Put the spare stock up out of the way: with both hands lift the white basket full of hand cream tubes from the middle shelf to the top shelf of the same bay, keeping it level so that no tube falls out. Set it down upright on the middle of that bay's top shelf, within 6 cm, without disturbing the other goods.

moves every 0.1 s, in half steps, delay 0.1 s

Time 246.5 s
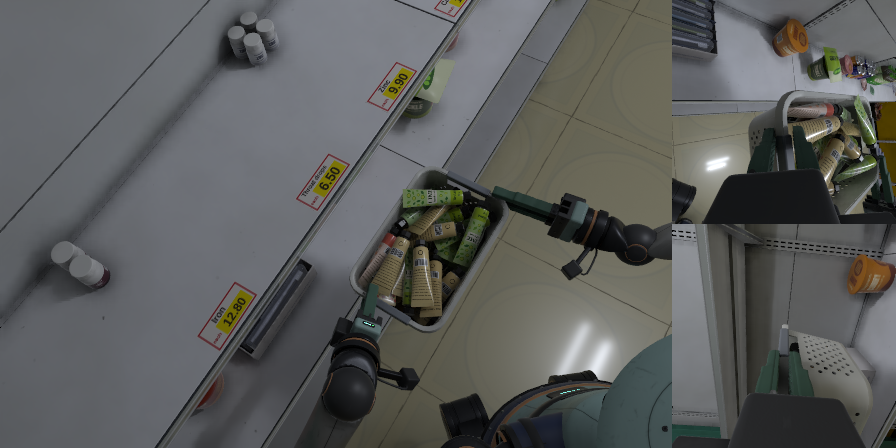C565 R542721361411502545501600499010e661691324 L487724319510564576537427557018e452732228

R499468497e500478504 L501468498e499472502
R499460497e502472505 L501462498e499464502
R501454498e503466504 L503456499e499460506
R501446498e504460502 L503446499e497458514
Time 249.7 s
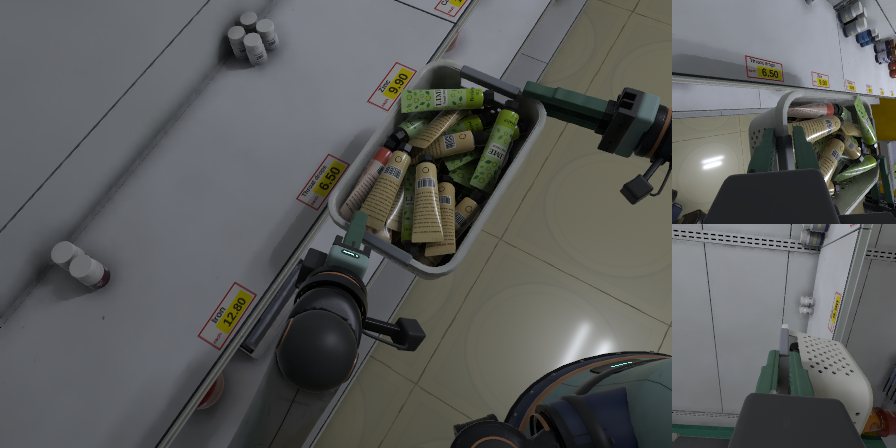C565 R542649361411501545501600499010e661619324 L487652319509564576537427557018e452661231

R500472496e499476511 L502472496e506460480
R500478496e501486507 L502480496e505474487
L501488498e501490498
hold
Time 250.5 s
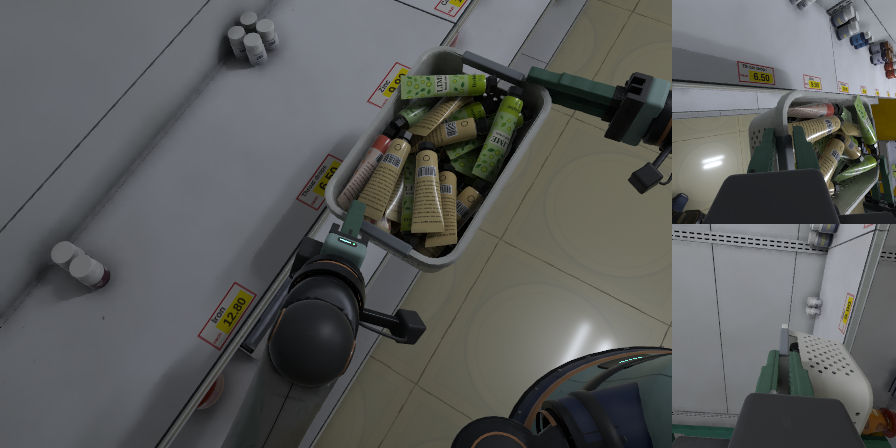C565 R542644361411501545501600499010e660614325 L487647319510564576537427557018e452656228

R478494504 L479496505
R461496509 L465496511
R450494514 L451494515
R435494520 L437494521
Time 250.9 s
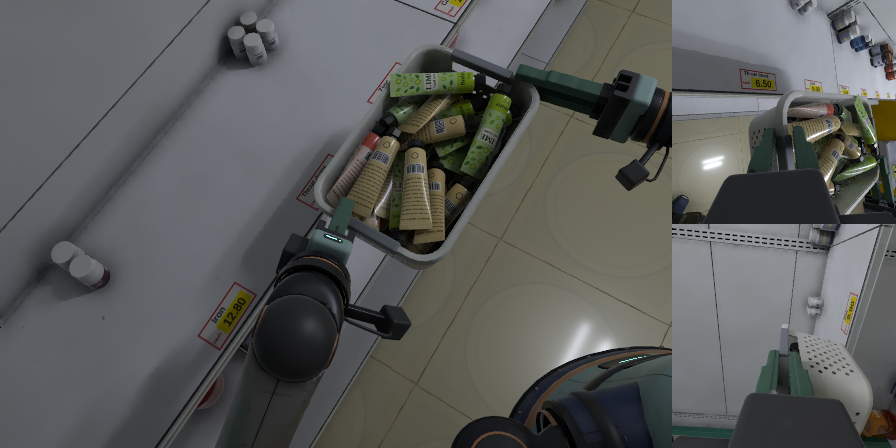C565 R534644364411501545501600499010e653614327 L479647322509564576537427557018e453655226

R423494522 L424494523
R416494521 L420494523
R415494519 L419494520
R416494517 L420494519
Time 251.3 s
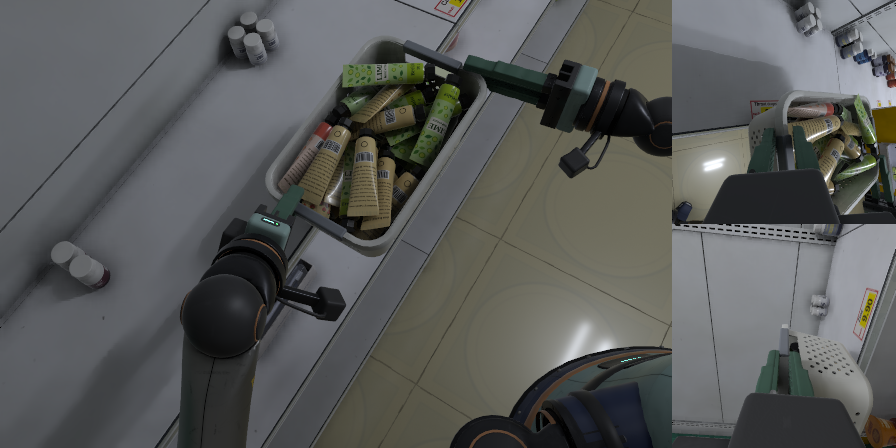C565 R519644369411501545501600499010e635615331 L464647326510564576537427557018e453655227

R416494514 L418494518
R416494510 L418492513
R414494504 L417492508
R414494500 L417490503
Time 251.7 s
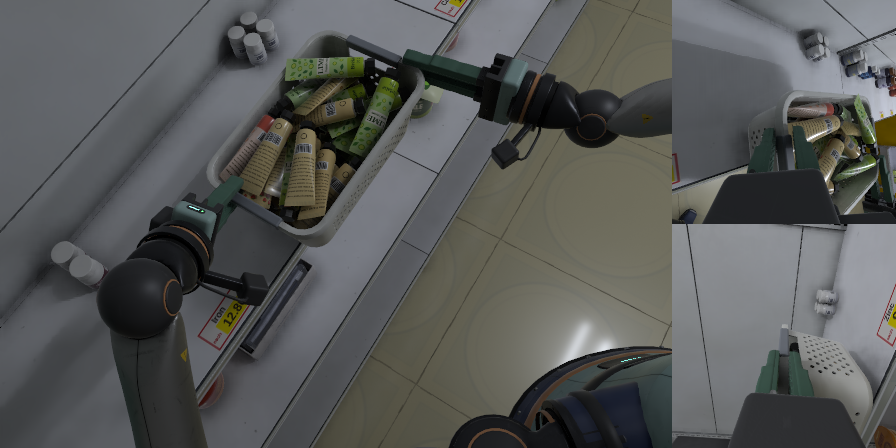C565 R498644372411501545501600499010e617619330 L442647330510565576537427557018e451657233

R414494495 L416492501
R420494494 L421490499
R424494494e431542489 L427490497503500504500
R434500492e443552497 L437498496
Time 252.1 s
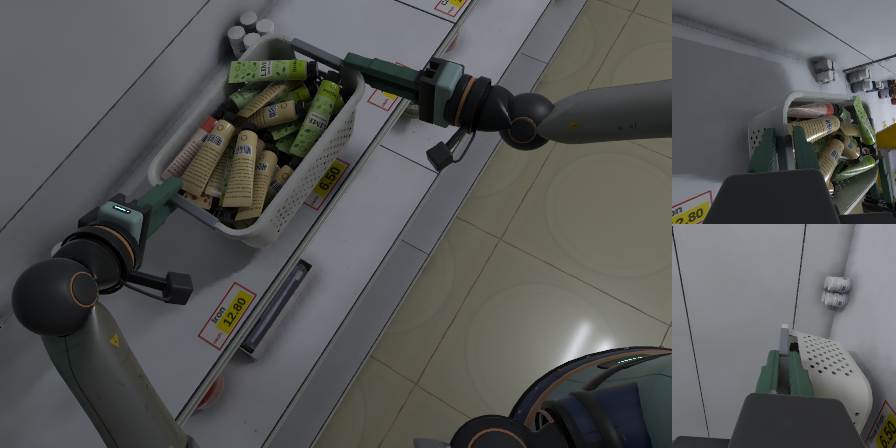C565 R480644372411501545501600500010e600625326 L424647329510565576537427557018e449659244

R446510494e454556501 L450508496502500501500
R464520495e468550505 L468518497
R482528495 L485526499
R494530494 L496530498
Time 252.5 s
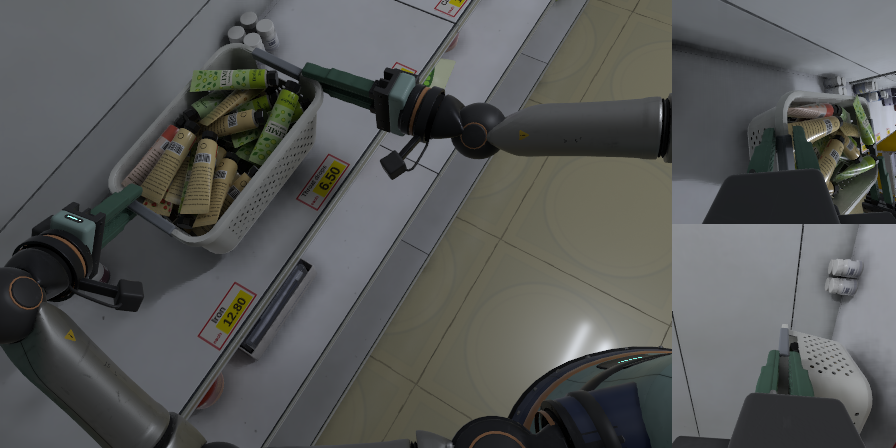C565 R471649371411501545501600500010e593634326 L416652329509564576537427557018e449659245

R500526496 L504526497
R502518496 L506516497
R502510496 L506508497
L505504498
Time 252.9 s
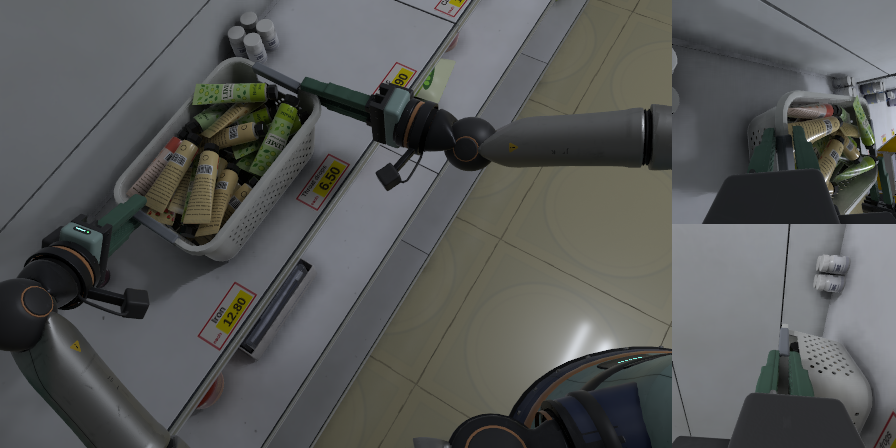C565 R471654371410500545500600500010e592638327 L415657329509564577537427557018e450658239

hold
hold
R499502497
R499508497500500500516 L504506500498502499515
L503506499498502499513
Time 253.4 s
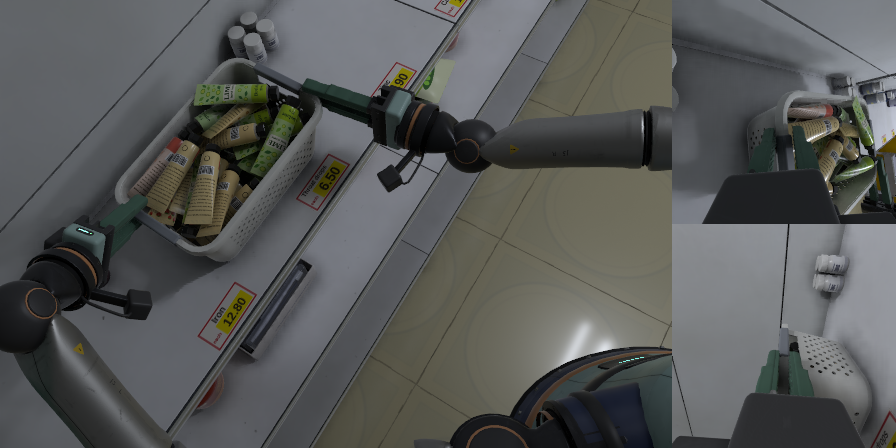C565 R471655371411500545500600500010e592639328 L415657329508564577538427557018e450658239

hold
hold
R501504498501498498510 L501500498498500499505
R512502495 L502490483
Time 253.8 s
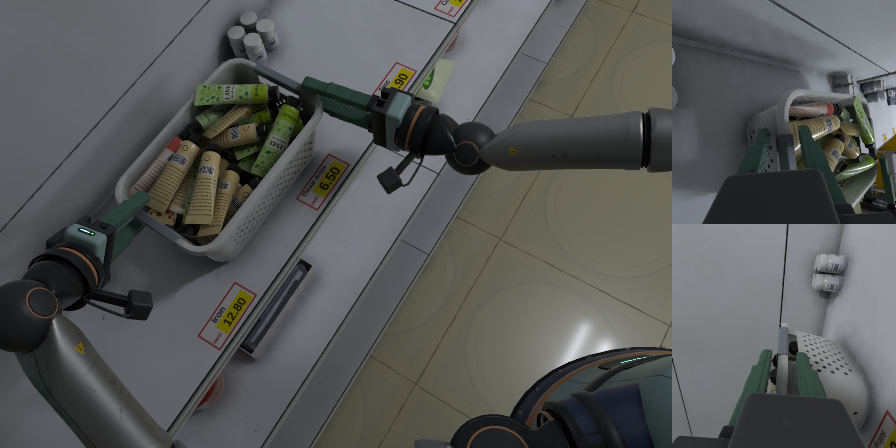C565 R471655371410500545500600500030e592639328 L416657329509564576538427557031e450659239

R527502492500500500500 L507478465
R542498488 L524470447
R553498485 L541468436e519476426
R561498483 L557472431e530478414
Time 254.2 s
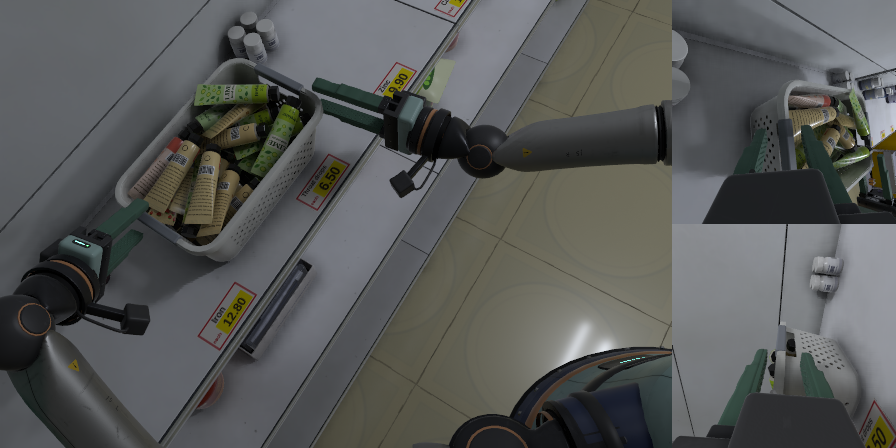C565 R479656368410500544500600500036e600634331 L421651318509564576538427557036e452655228

R561498483 L568480436501500498500e532486418
R559500483 L571484438e536492424
R558500485 L570482440
R554502483 L567484443
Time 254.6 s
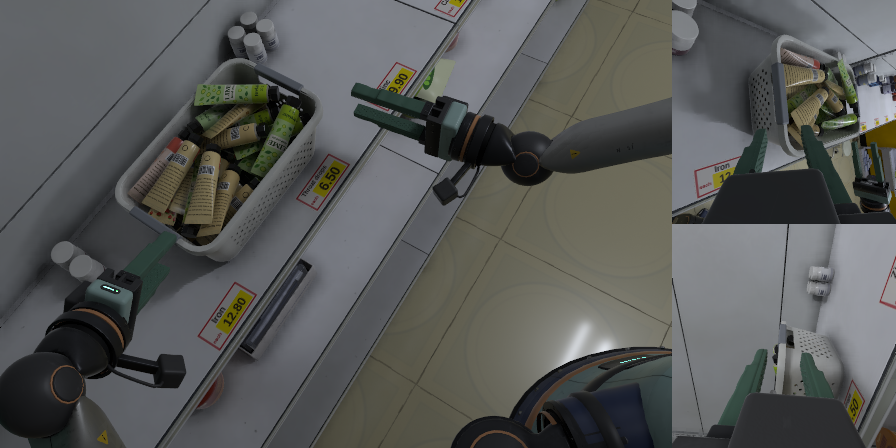C565 R491656365410500544500600500036e612628334 L434647307508564577537427557036e461652211

R550500486 L559484448
R540500489 L548486457
R531500494 L537490468
R515500497 L520496483
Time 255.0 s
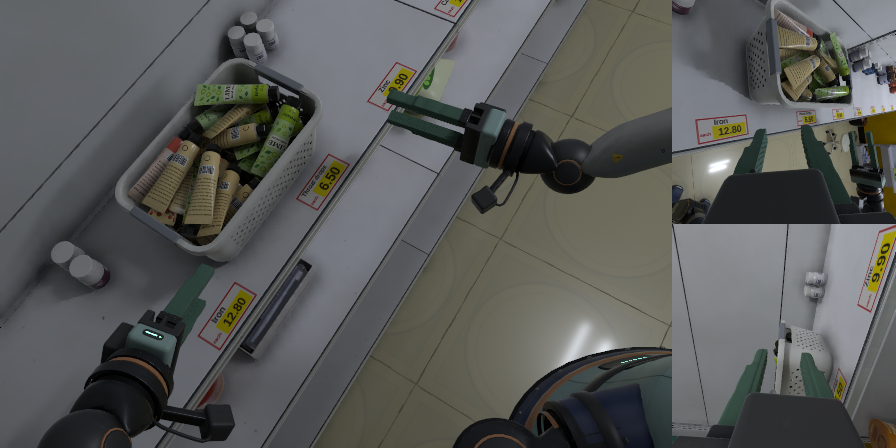C565 R502656362410500544500600500036e620625335 L447644296508564577538427557036e467653203

R505500498
hold
hold
hold
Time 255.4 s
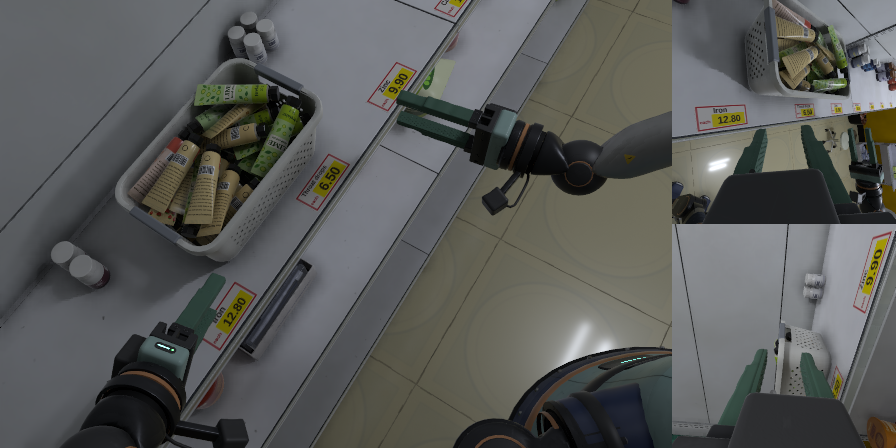C565 R502656362410500544500600500036e621625335 L447644295509564576538427557036e467653202

hold
hold
hold
hold
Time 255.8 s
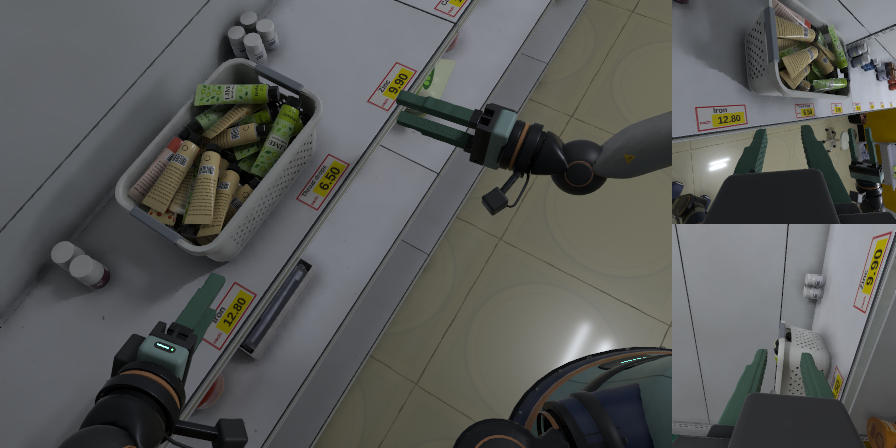C565 R502656362410500544500600500036e621625335 L447644295509564576538427557036e467653202

hold
hold
hold
hold
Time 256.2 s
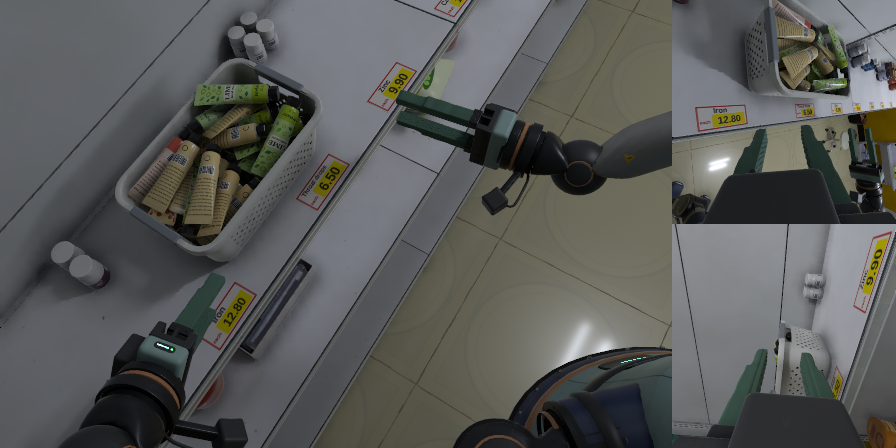C565 R502656362410500544500600500036e621625335 L447644295509564576538427557036e467653202

done
